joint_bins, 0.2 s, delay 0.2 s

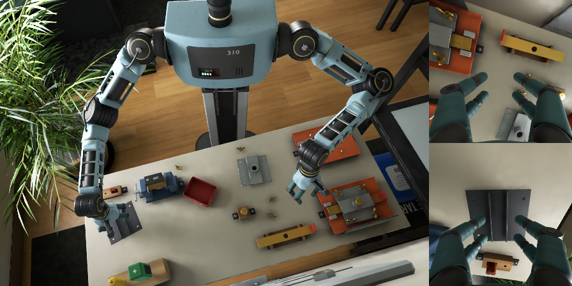R joints 35 44 -34 65 -127 84 -114, 505 -403 49, 0 0 -100, 48 -88 0, 47, tips 19 -32 131, 19 31 131, -19 31 131, -19 -31 131. L joints 26 63 -46 121 -132 80 -12, 429 280 120, 27 3 -96, 48 -87 11, 41, tips 19 29 131, 19 -29 131, -19 -29 131, -19 29 131. Torso joints 830. Base. Camera 720 46 1138, -43 -7 -90, -1 100 -7

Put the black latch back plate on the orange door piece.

128 128 128 128 128 128 128 107 128 128 128 128 128 128 128 128 128 128 128 128 128 128 128 128 128 128 128 96 128 128 128 128 128 128 128 128 128 128 128 128 128 128 128 128
